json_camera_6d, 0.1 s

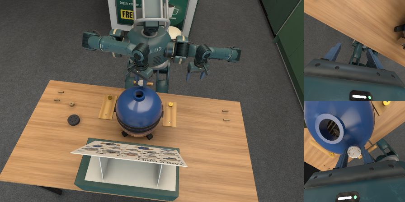R -56 -94 1004, -4 58 82, -81 -50 31, 38. L 260 -141 1168, -5 57 82, -98 12 -14, 78. Base. Camera 1879, 5 -55 -83
{"right": {"position": [-0.056, -0.094, 1.004], "rotation": [-0.584, 0.649, -0.488, -0.811, -0.497, 0.310], "gripper": 0.038}, "left": {"position": [0.260, -0.141, 1.168], "rotation": [0.176, 0.816, -0.550, -0.983, 0.116, -0.143], "gripper": 0.078}, "base": [0.000, 0.000, 0.000]}

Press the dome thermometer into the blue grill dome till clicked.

{"right": {"position": [-0.055, -0.095, 1.002], "rotation": [-0.584, 0.649, -0.488, -0.811, -0.497, 0.310], "gripper": 0.000}, "left": {"position": [0.260, -0.140, 1.167], "rotation": [0.176, 0.817, -0.549, -0.983, 0.116, -0.143], "gripper": 0.078}, "base": [0.000, 0.000, 0.000]}
